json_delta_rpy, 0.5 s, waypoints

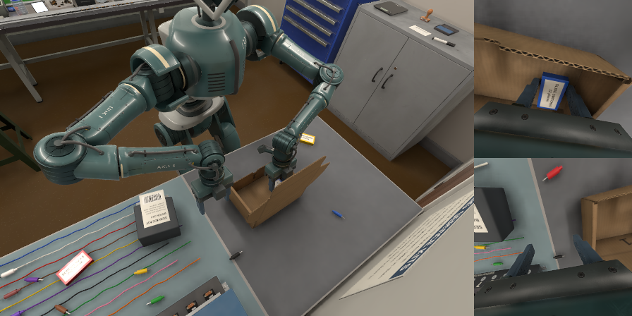R 347 -281 118, 13 -4 -99, 23 97 -1, 76. L 427 -24 21, 17 -3 -98, 20 98 1, 54. Base. Camera 588 -535 813, -35 49 -79, 74 67 9

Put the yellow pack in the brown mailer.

{"left": {"position": {"x": -8.0, "y": -0.1, "z": 65.6}, "rotation": {"roll": 0.0, "pitch": 0.0, "yaw": 0.5}}}
